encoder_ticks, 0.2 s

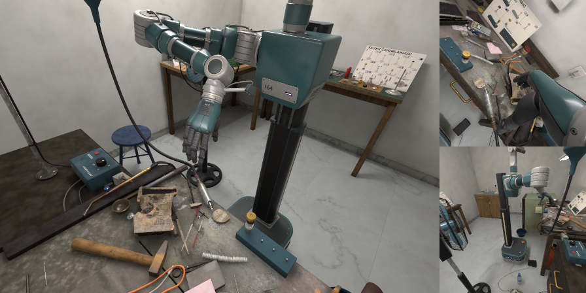R joints 102 44 -108 141 -129 72 -94, 392 -29 993, -1 -1 -100, 94 35 -2, 96, tips 15 -12 123, 21 106 124, 4 107 125, -12 107 122, -28 105 102. Torso joints 712. Base. Camera 765 334 1371, -62 -53 -58, -68 74 5
3208,2550,822,3657,581,2866,978,96,15,-12,123,21,106,124,4,107,125,-12,107,122,-28,105,102,712,0,0,2048

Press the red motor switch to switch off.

3207,2552,824,3660,577,2852,966,96,15,-12,123,21,105,124,4,107,125,-12,107,122,-28,105,102,712,0,0,2048
